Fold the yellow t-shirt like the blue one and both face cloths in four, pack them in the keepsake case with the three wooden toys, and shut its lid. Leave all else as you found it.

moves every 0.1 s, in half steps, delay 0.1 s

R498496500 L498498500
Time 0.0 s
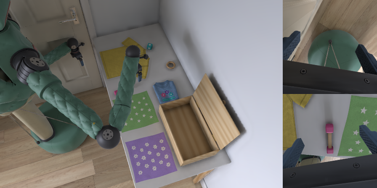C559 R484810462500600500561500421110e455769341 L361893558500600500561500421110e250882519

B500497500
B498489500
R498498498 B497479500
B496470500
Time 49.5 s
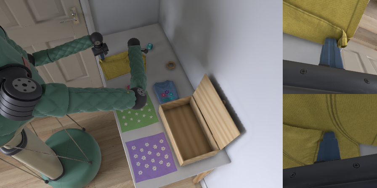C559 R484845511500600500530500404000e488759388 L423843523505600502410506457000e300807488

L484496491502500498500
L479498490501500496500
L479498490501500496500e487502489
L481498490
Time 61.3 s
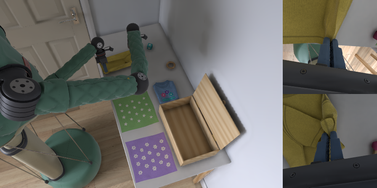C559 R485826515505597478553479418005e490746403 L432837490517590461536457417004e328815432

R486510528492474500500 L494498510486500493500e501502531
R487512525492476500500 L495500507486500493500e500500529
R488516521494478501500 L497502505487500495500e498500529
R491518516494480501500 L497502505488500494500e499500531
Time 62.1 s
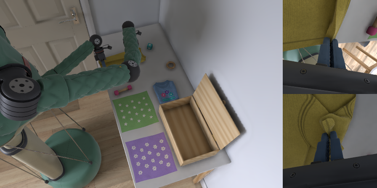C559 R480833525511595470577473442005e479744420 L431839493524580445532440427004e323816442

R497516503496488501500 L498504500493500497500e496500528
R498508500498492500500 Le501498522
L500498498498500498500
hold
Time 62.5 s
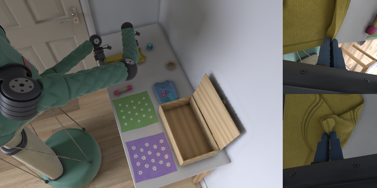C559 R480838527514594468582471450005e475745424 L431840494526577441531436430003e320816446

hold
hold
hold
hold
R501498496 L501496496
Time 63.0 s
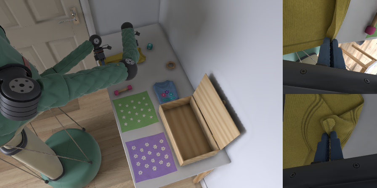C559 R480838526514594468582471450005e475745424 L431840494526576441531435430003e320816445

hold
hold
hold
hold
R500496498507500505508 L500496498513500505509e487500534
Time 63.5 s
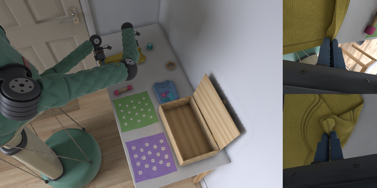C559 R480838526514594468582471450005e476745423 L431840494526576441531435430003e320816445

R499498496514500509521 L500496498527500512521e468498558
R501498494515500511500 L499494496532500513500e464496569
R499498496515500511517 L501494494529500512529e470492568
R499500496517502513500 L499496496530500514500
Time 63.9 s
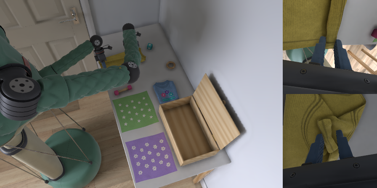C559 R480838526510596475583477448026e479746418 L431840494521585451534447423018e313816454

R499500496517502513507 L500498498530500514506
R501500496517500511500 L501498496529500512500
R500496498517500511500 L502496498529500512500
R501498496515500511500 L500498498530500514500
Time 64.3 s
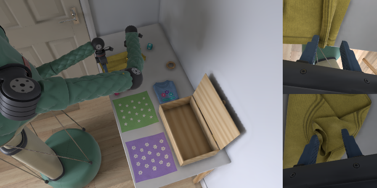C559 R480838526501599488584493446045e483748411 L431839493511596475539472412042e310815462

R500500498515500511500 L500500498530500514500
R500500498517502511500 L500500498529500512500
R499498496517502511500 L498500498529500512500
R499498496517500511500 L499500496532500513500
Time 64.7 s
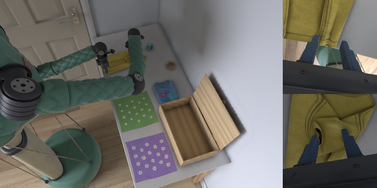C559 R480839526493600499584506445045e486751404 L431840494502600497541496409042e310814466

R501500496514500509500 L500500498529500512500
R500498498510500506500 L500500498518500508500
R500496498
hold
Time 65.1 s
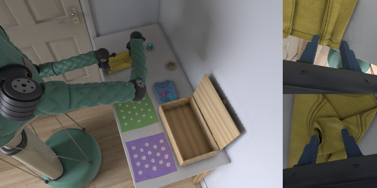C559 R480839526486599509583516446045e487754398 L431840493494599515540517410042e312813470

hold
hold
hold
hold
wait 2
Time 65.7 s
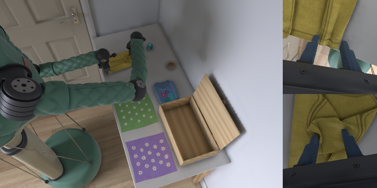C559 R480839526486599509583517446045e487754397 L431840493493598516540518410042e312813470

R491496504 L495496507496500499500
R481494508 L493494514491500496500
R480494511 L491494516488500494500
R480494511e481510523 L489494517488500494500
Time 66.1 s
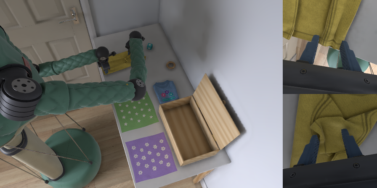C559 R478839527486599509583517446045e487754398 L430840496495599512540513409042e311813470

R480494511 L489494517491500496500
R478496511 L491494516491500496500
R480494511 L493494516491500496500
R481494508 L493492514491500496500
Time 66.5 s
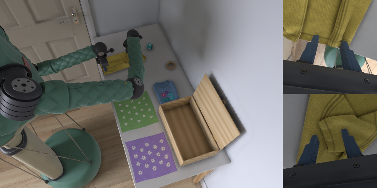C559 R474838530486599509583517446045e484755401 L428839500498600504540504409042e309813471

R487486505500502500500 L494488510493496497500
R492478500500504500500 L497486503498490498500
R495474497500506500500 L500484500500488500500
R497472497498506500497 L500482500500488500500
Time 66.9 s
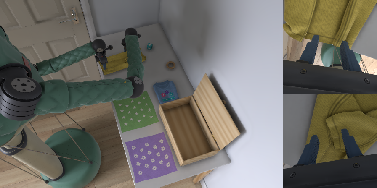C559 R471836531486599509581517444045e484754402 L427837502500600500545500411042e308813470

R497470495498506498500 L498480500502486500500
R498470492500506498500 L498480500502484500500
R498470490500508498500 L498480500500482500500
R499468488498508498500 L500480500500482500500
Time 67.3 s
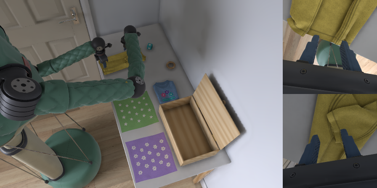C559 R471830530488599509579515440042e486753401 L427834502500600500554500416042e310814467

R500466484498508500500 L500480500500482500500
R501468479498508500500 L500480502500480500497
R505468474498510498500 L502480500500480500500
R506470472500510498500 L502482500500480502500
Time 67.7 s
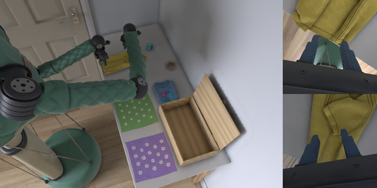C559 R471824527489599508575514435042e489750398 L427830503500600500566499425042e313814464

R507470468500508498500 L502482502502478502500
R510470461498508498497 L504480501502478500500
R511470457498510498500e514500470 L504480499500478500500e527500494
R514470452498510498500 L506482501500476500500e512494534
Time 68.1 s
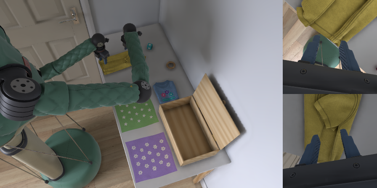C559 R473818520491599508570512430039e493749392 L428826503500600500578500437039e317815460

R515474447498510498500 L509484502500476500500e500490566
R516476443498510498500 L507484505500476500500e499486570
R517478439498510498500 L509486502500476500500e504488556
R520476434498512498500 L511486502500476500500e510488547
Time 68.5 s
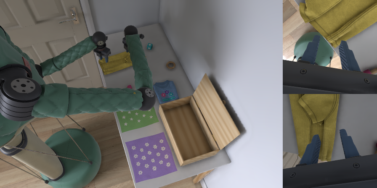C559 R477812508493599507565510424039e498748381 L430823504500600500588500452039e317813469

R523478427498512498500 L513486501500476500500e515488542
R524480423496510501500 L517486502500476498497e518488537
R526484416496510499500 L519488502500476498500e522490532
R526486416498510498497 L519490502500476500500e527492527
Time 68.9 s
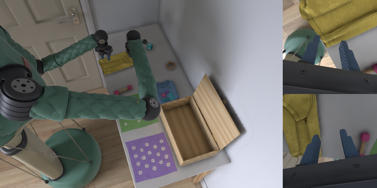C559 R482808493494600506558508419039e503746367 L433821505500600500595500469039e318811478

R527488412498512498500 L521490503500476500500e530490524
R527488410498510498500 L521490503500476500500e531490520
R529488408498510498500 L526490505500476500500e535492517
R528490406498510498500 L526492506500478500500e538494512
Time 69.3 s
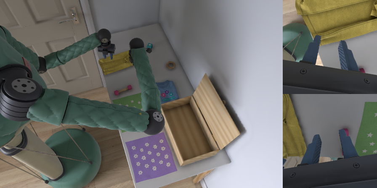C559 R488806473496600505552506415036e507743348 L439819506500600500599500487036e322809482

R530492405498510498500 L528492506500478500500e539494508
R530494403498510498500 L530490506500478498500e540492505
R528494406496510499500 L530494508500478498500e542492503
R528496404496510499500 L531494510500478500500e545494500
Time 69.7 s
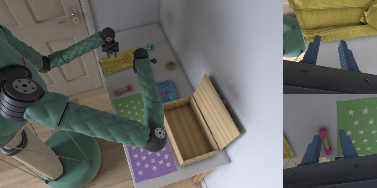C559 R495805452498600504545504411036e508739328 L445818507500600500600500504036e329808483

R528498404498508498500 L533494509500480500500e549494497
R528498404498508498497 L533494509500480500500
R527496408498508498500 L533494509502482500500
R527498408498508498500 L535494509502482500500
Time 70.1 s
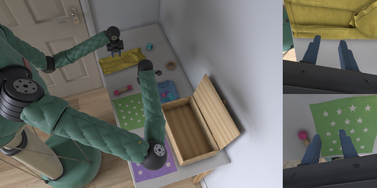C559 R502805431499600502539502408035e506733308 L453817509499600500598501520036e337807482

R525500412498508498500 L533494509500482500500
R524500415498508498500 L533494509500484498497
R519500422498506498500 L531494510500486498497
R518500426498506500500 L528496508500486500500
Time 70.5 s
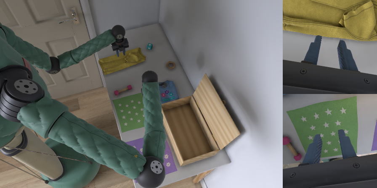C559 R508805412500600501534501406033e502726290 L461817511500600500595500532033e346806480

R518500433500506500500 L528496508500488500500
R516500443500504498500 L524494507502490500500
R507500466 L513496505
R499498488
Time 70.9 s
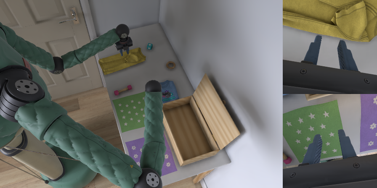C559 R512806398500600500530500405033e498720278 L467816512499600500592500540033e353805479

hold
hold
R498496500500502500500
hold
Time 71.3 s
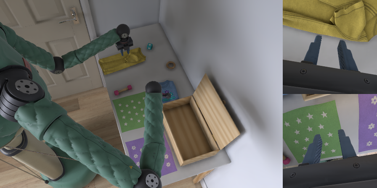C559 R512806398500600500530500405033e498719277 L467816512499600500592500540033e353804479

L496498499
L494498501
hold
hold
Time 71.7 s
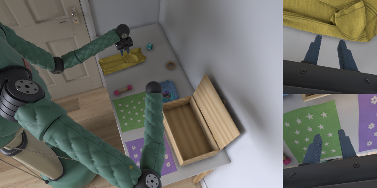C559 R512806398500600500529500404033e498719276 L467816512500600500592500540033e353804478

hold
L513500511500500498504
L530506522500500498507
L540508530500500500500
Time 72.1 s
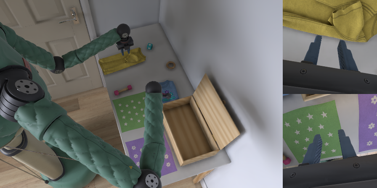C559 R512806398500600500529500404033e498719276 L469817514500600500592500540035e354804479

L542512534500500500503e547472526
L545514535
L543518536500500500503
L538518532
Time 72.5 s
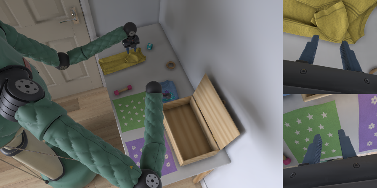C559 R512806398500600500529500404033e498719277 L478820521500600500592500540043e362799483

L535522529502502498503
L530524524
L525524521500500500504
L520524516500500500500
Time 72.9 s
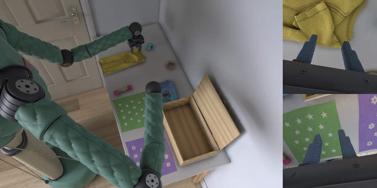C559 R512806398500600500529500404033e498719276 L487826527500600500592500539054e369795486

L515524511500500498503
L510520508
L505514505
L500508502
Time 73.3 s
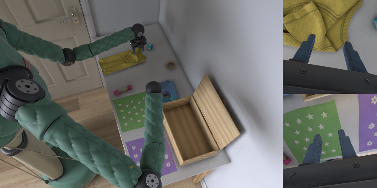C559 R512806398500600500529500404033e498719276 L491832530500600500592500539056e372793487

hold
hold
hold
L497502503500502502500
L497510503
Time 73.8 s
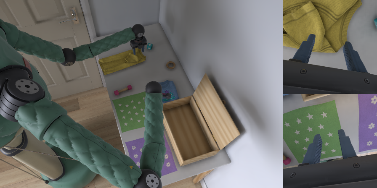C559 R512806398500600500529500404033e498719276 L491833530500600500592500539056e372793487

L497514503499500504500
L495516503497498505500
L495518503497500505500
L495522503497500505503
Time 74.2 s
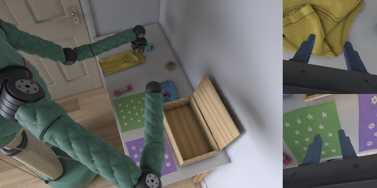C559 R512806398500600500529500404033e498719276 L491837531496600499592504539056e374792487

L497520505497500505500
L495520505497500507500
L495518505
L497516503499500504500
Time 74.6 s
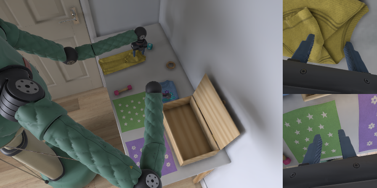C559 R512806398500600500529500404033e498719276 L490842532492600497592509539059e376791488

L497514503499500504500e521482512
L497510503498500502500
hold
hold
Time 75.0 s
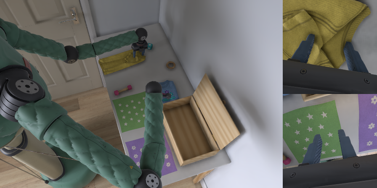C559 R512806398500600500529500404033e498719276 L490845532489599496592511539059e377790489

L496502501
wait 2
L494502499500500500495
L494502499500500500490
L492502500498500502500
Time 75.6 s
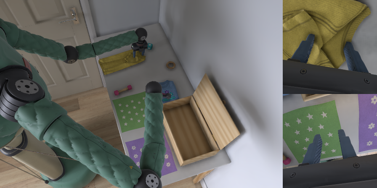C559 R512806398500600500529500404033e498719276 L490845532490599496592511538059e377790489

L491500498499500504493
L489500496499500504500
L489500496499500504494
L489500496497500507500
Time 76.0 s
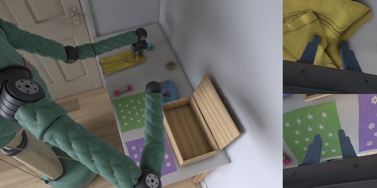C559 R512806398500600500529500404033e498719276 L489845532488599495592512538042e376790489

L489500496497500507494
L489502496497500507500
L489500496495500507494
L489502496496500509500
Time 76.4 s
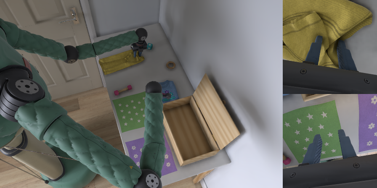C559 R512806398500600500529500404033e498719276 L488845531484599494591517538030e377789489

L489502496496500509494
L489500496496500509500
L489500496497500505494
L489500496
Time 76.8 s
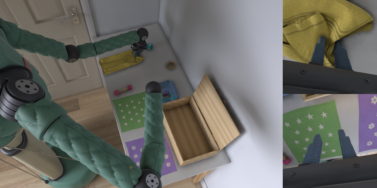C559 R512806398500600500529500404033e498719276 L486845531478597491590523538018e379788490

L489498496500500500494
L491498496500500502494
L491496498
L494498499500500500500
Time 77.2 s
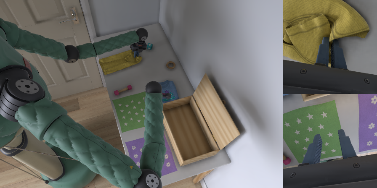C559 R512806398500600500529500404033e498719276 L485845530478597491590524538006e378789489

hold
hold
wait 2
L498488498501500496500
L496476499504500491500
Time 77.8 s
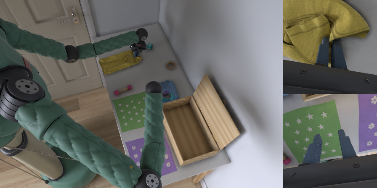C559 R512806398500600500529500404033e498719276 L484845530477597491589524538006e378789489

L493472497505500487500
L491470498505500487500
L491468498505500487500
L491468496505500487500
